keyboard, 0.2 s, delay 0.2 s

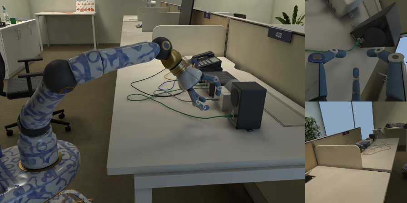R 201 348 876, 69 73 0, 36 -34 -87, 57, tips 0 -35 138, 32 19 140, -32 19 140. Base. Camera 1195, 0 37 93, 100 0 0

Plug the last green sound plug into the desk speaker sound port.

> a26 r24 s2 l1 z26
